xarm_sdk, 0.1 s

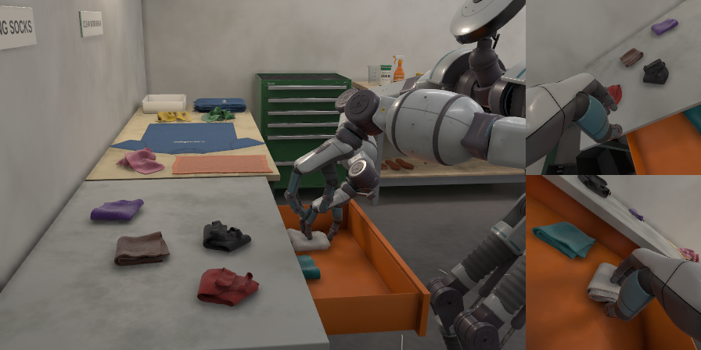R 544 -181 695, 16 0 -99, 99 -1 16, 52, tips 21 23 153, 30 94 155, 6 97 154. L 684 259 975, 0 0 -100, -100 -7 0, 34, tips 21 -31 153, 30 -85 154, 6 -85 155. Base. Camera 947 1321 1394, -13 -94 -30, -99 13 1
right.set_servo_cartesian([544.4, -180.6, 695.0, 171.0, -0.1, 89.6])
right.set_gripper_position(374)
right.move_thumb(20.9, 22.9, 153.1)
right.move_index(30.0, 93.8, 154.7)
right.move_middle(6.1, 97.5, 153.6)
left.set_servo_cartesian([683.8, 258.8, 974.9, 179.8, 0.2, -86.2])
left.set_gripper_position(241)
left.move_thumb(21.4, -31.0, 153.1)
left.move_index(29.7, -85.0, 154.4)
left.move_middle(5.9, -85.3, 154.6)
base.move(0.0, 0.0, 0.0)

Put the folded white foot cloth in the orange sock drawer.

right.set_servo_cartesian([544.9, -180.6, 700.9, 172.5, -0.1, 89.6])
right.set_gripper_position(406)
right.move_thumb(20.9, 19.9, 153.1)
right.move_index(30.0, 95.8, 154.7)
right.move_middle(6.1, 96.5, 154.6)
left.set_servo_cartesian([683.8, 258.8, 974.8, 179.8, 0.2, -86.2])
left.move_thumb(21.5, -30.6, 153.2)
left.move_index(29.7, -84.8, 154.4)
left.move_middle(5.9, -85.5, 154.7)
